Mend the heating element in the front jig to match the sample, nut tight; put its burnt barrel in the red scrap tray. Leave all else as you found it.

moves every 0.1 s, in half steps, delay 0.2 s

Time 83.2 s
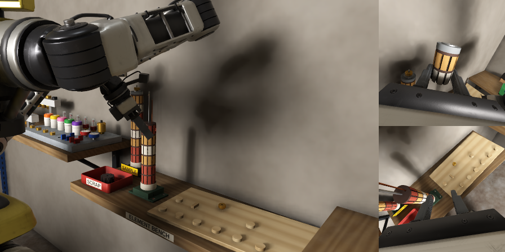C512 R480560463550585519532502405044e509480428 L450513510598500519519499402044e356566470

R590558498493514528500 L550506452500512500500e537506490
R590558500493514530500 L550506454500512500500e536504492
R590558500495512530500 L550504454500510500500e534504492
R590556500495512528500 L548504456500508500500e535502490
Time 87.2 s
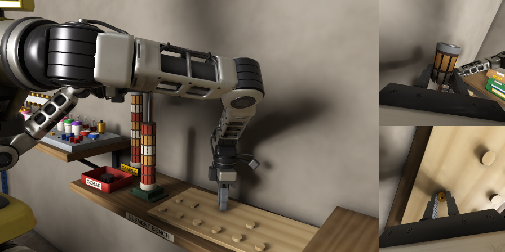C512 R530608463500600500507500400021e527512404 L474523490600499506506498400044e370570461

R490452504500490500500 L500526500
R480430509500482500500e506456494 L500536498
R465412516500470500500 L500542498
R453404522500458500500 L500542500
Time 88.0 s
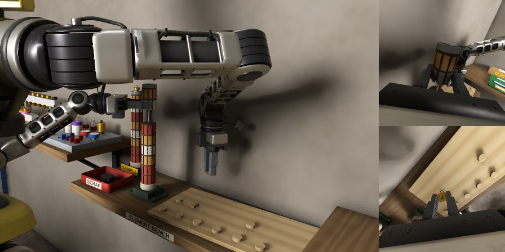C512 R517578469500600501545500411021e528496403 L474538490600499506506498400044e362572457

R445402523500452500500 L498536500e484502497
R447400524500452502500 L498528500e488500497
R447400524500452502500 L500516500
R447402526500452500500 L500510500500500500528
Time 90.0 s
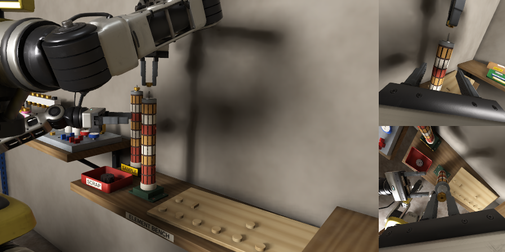C512 R471522490500600500597500524021e506473427 L457547488600499507507498400072e341570454

R502504500
R502508500
R502514498
R502518498
R500516500
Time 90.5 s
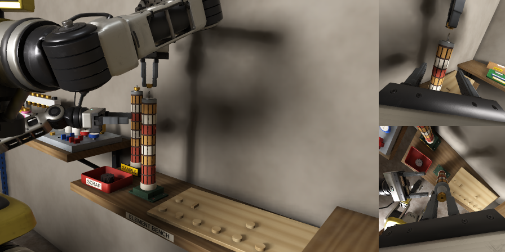C512 R471523490500600500597500524021e507474427 L457547488600499507507498400072e341570454

R500512500
R500506500
hold
hold
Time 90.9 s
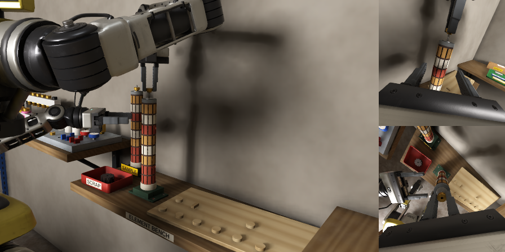C512 R471526489500600500597500524021e507475427 L457547488600499507507498400072e341570454

R500504500
R500508500
R500512500
R500516500
R500514500
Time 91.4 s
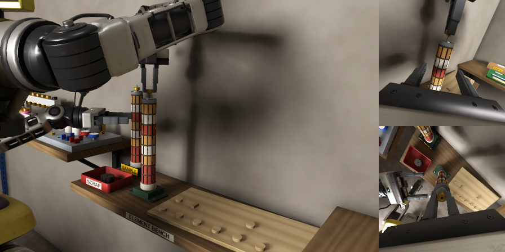C512 R471528489500600500597500524021e508476427 L457547488600499507507498400072e341570454

R500510502500508500500
R500504502500550500500e496488498
R500502500500594500500
R500502500500616500500
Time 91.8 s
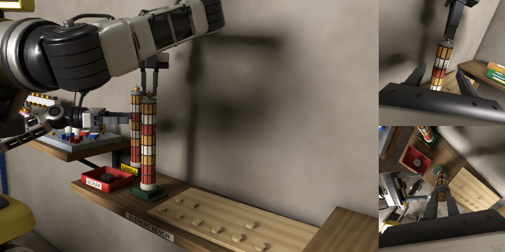C512 R471530490500600500598500518021e508476427 L457547488600499507507498400072e341570454

R500502500500622500500
R500502500500622500500e490476496
R500502500500622500500
R500502500500622500500
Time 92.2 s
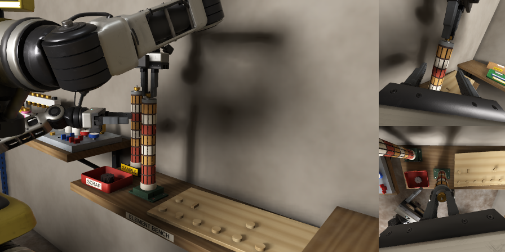C512 R471530490500600500578500438021e506472427 L457547488600499507507498400072e341570454

R500502502500622500500
R500502502500622500500e486474497
R500502500500622500500
R500502500500622498500
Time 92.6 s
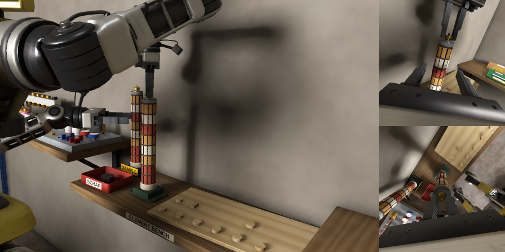C512 R471530490500600500501500400021e504467426 L457547488600499507507498400072e341570454

R500502500500622498500
R500502502500624500500e480474497
R500502502500622500500
R500502502500622500500
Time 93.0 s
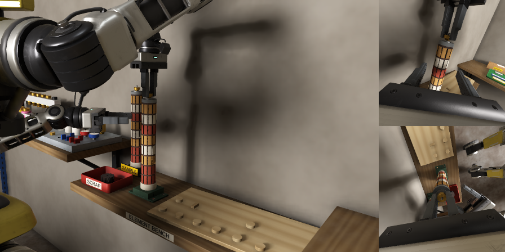C512 R471530489500600500416500446021e501462425 L457547488600499507507498400072e340570453

R500502500500622500500e474472497
R500502500500622498500
R500502500500622498500e478482499
R500502500500622500500e488490499
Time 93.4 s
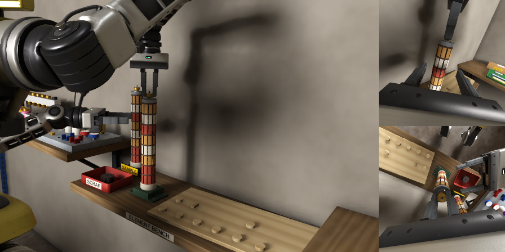C512 R471530489500600500405500532021e495456424 L457547488600499507507498400072e341570453

R500502500500622500500e496496500
R500502502500622500500e500502502
R500502500500622500500e500500502
R500502500500622500500e500500500
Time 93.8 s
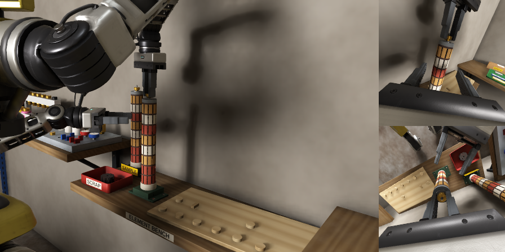C512 R471530489500600500456500590021e494455424 L457547488600499507507498400072e341570454

R500502500500622500500e502502500
R500502502500622500500
R500502502500620500500
R500502500500604500500
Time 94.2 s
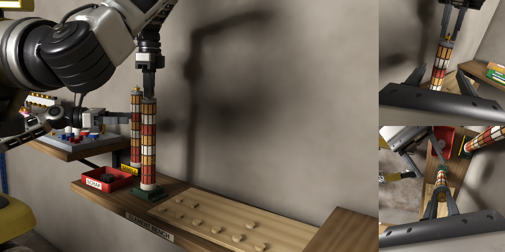C512 R471530489500600500542500591021e493454424 L457547488600499507507498400072e341570454

R500502500500582500510
R500502500500546500509
R500500502500516500500
hold
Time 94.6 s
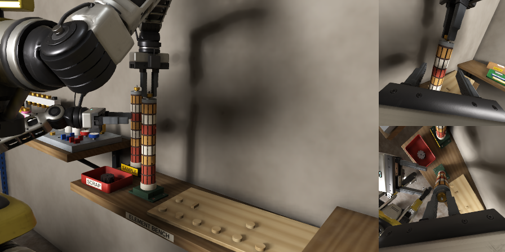C512 R471530490500600500590500543031e488451424 L457547488600499507507498400072e341570454

R500500500500492500500
R500500500500450500500
R500500500500404500500
R500500500500382500500
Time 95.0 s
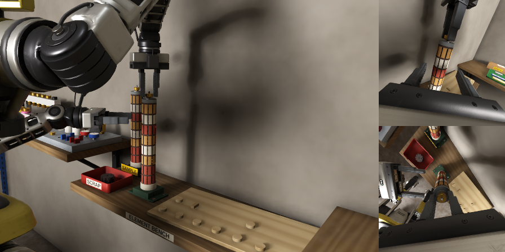C512 R471530490500600500589500546030e489452424 L457547488600499507507498400072e341570454

R500500500500378500500e528522501
R500500500500378500500
R500500500500378500500
R502500500500378500500
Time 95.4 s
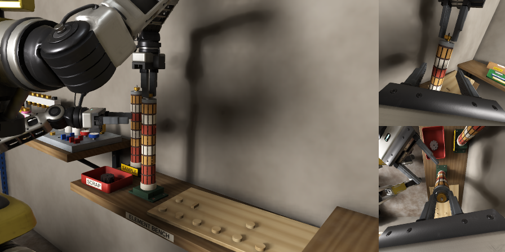C512 R471530490500600500524500597030e496457424 L457547488600499507507498400072e341570454

R500500500500378500500
R500500500500378500500
R500500500500378500500e516522503
R500500500500378500500
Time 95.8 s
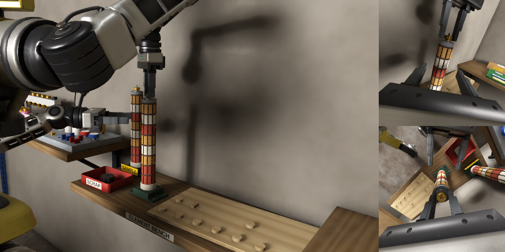C512 R471530490500600500439500579030e501463425 L457547488600499507507498400072e341570453

R500500500500378500500
R500500500500378500500
R500500500500378500500
R500500500500378500500e510518502
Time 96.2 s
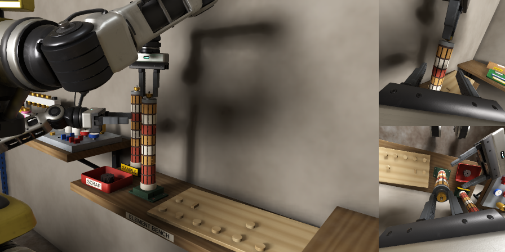C512 R471530490500600500400500491030e504468426 L457547488600499507507498400072e341570454

R500502500500378500500
R500500500500378500500
R500500500500378500500
R500500500500378500500e506516502
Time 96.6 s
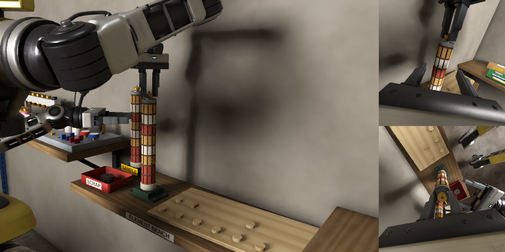C512 R471530490500600500436500423030e507473427 L457547488600499507507498400072e341570454

R500502500500382500500
R500500500500402500500
R500500500500430500470
R500500500500462500500
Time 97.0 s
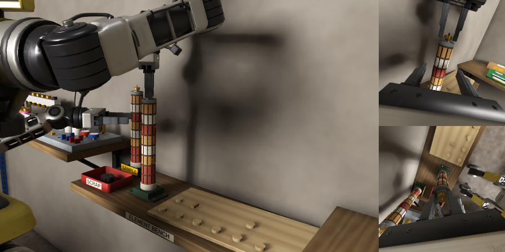C512 R471530490500600500517500402030e508476427 L457547488600499507507498400072e341570454

hold
hold
hold
hold
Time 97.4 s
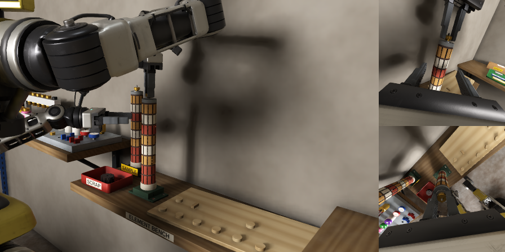C512 R471530490500600500540501409020e508477427 L457547488600499507507498400072e341570454

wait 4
R498502502500548500500
R498502500500598500500e492482500
R500502500500620500500
R500502500500622500500
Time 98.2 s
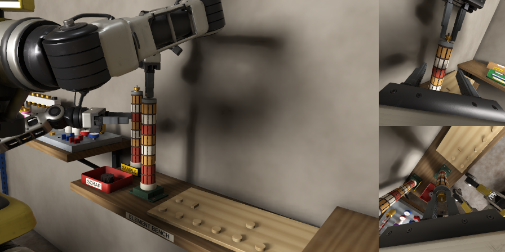C512 R471530490500600500507500400020e508475427 L457547488600499507507498400072e341570454

R500502502500624500500
R500502502500622500500e490478498
R500502500500622500500
R500502500500622500500
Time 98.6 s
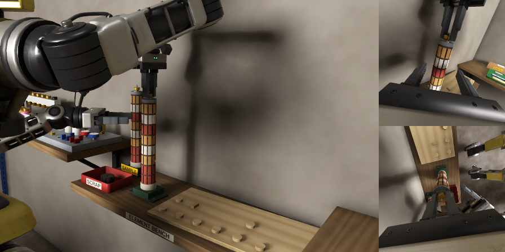C512 R471530490500600500426500432020e506471427 L457547488600499507507498400072e341570454

R500502500500622500500e488478495
R500502500500622500500
R500502500500622500500
R500502502500622500500e482474497
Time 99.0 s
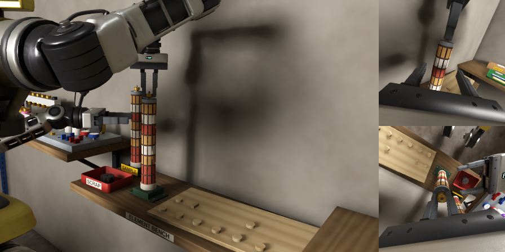C512 R471530489500600500401500515020e504467426 L457547488600499507507498400072e341570454

R500502502500622500500
R500502502500624500500
R500502500500622500500
R500502500500622500500
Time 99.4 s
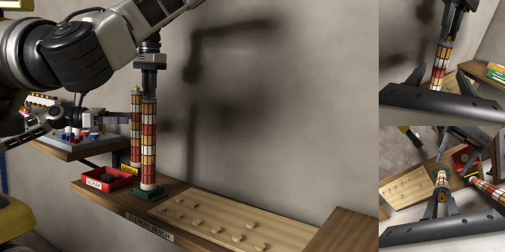C512 R471530490500600500451500587020e500461425 L457547488600499507507498400072e341570454

R500502500500622500500e472472497
R500502502500622500500
R500502502500622500500
R502502500500618500500
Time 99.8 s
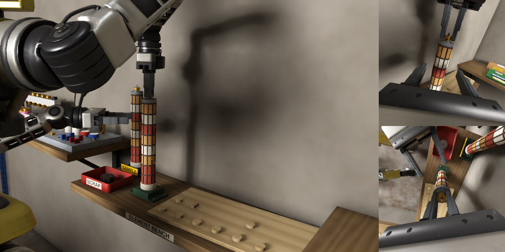C512 R471530490500600500547500588020e495456424 L457547488600499507507498400072e341570454

R502502500500598500500
R500502500500572500510e472482501
R500502500500538500500
R500500500500512500500
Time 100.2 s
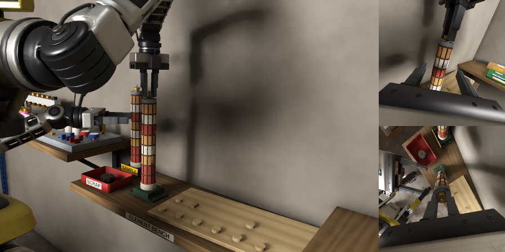C512 R471531490500600500589500545030e489451424 L457547488600499507507498400072e341570454

hold
R500498500500492500500
R498500500500450500500
R500500500500404500500
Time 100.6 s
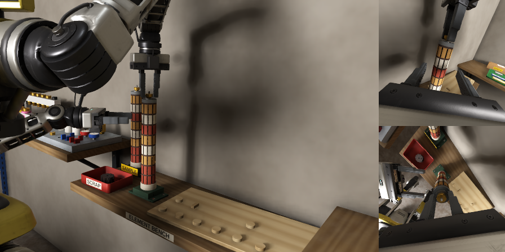C512 R471530490500600500591500542030e488451424 L457547488600499507507498400072e341570454

R500500500500382500500
R500500500500378500500
R500500500500378498500
R502500502500378500500
